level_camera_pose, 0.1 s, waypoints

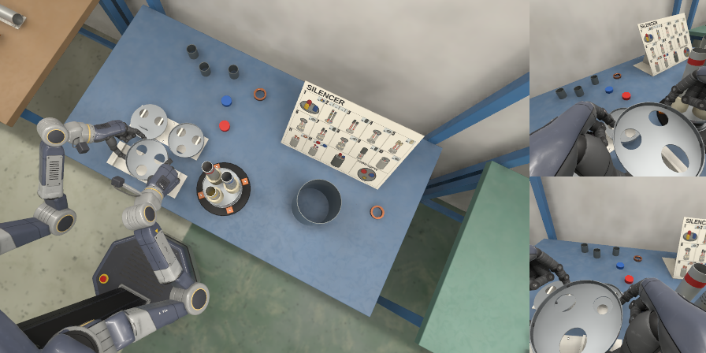R -339 1061 214, -36 87 34, 68 0 74, 51, tips 10 2 124, 13 91 126, 6 45 63, -10 42 57, -22 42 51. L -431 1062 295, 36 87 -34, -67 -1 -74, 50, tips 12 -3 125, 13 -91 125, 6 -44 68, -10 -40 60, -21 -39 55. Base. Camera 1260, 1 98 18, 100 -1 0
R415765304464587534568500574051t500500500i500500500m500500500r500500500l500500500 L392765324536587466433499426050t500500500i500500500m500500500r500500500l500500500 B500500500

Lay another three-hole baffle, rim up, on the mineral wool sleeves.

R436745297464587534568500573037t507512501i502489501m500500501r500501500l501499501 L414745316537586466432500426035t506487501i503515501m500499495r500499496l500499498
